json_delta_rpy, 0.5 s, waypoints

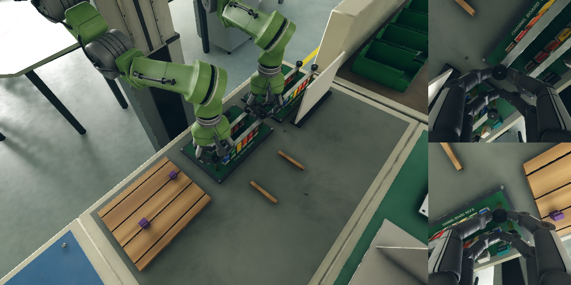R 397 -156 945, 0 0 -100, -45 -90 0, 17, tips 18 -16 146, 18 17 146, -18 5 142, -18 -6 142. L 403 66 944, 0 0 -100, -78 -62 0, 17, tips 19 16 147, 18 -17 146, -18 -6 142, -18 6 142. Base. Camera 661 -378 1492, -43 37 -82, 73 68 -7

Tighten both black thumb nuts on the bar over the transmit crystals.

{"right": {"position": {"x": 15.8, "y": 9.4, "z": 0.0}, "rotation": {"roll": -0.1, "pitch": -0.3, "yaw": -67.2}, "grip": 0.02, "thumb": {"thumb_x": -0.3, "thumb_y": 15.7, "thumb_z": -6.6}, "index": {"index_x": 0.0, "index_y": -21.1, "index_z": -9.2}, "middle": {"middle_x": 0.0, "middle_y": -8.7, "middle_z": -4.1}, "ring": {"ring_x": 0.0, "ring_y": 8.5, "ring_z": -3.5}}, "left": {"position": {"x": 21.2, "y": 0.8, "z": 0.0}, "rotation": {"roll": 0.1, "pitch": -0.3, "yaw": -67.2}, "grip": 0.02, "thumb": {"thumb_x": 0.0, "thumb_y": -15.0, "thumb_z": -5.9}, "index": {"index_x": 0.0, "index_y": 20.0, "index_z": -7.9}, "middle": {"middle_x": 0.0, "middle_y": 8.0, "middle_z": -2.7}, "ring": {"ring_x": 0.0, "ring_y": -7.0, "ring_z": -2.7}}, "base": {"forward": -0.4, "left": 0.1, "turn_left": 0.0}}
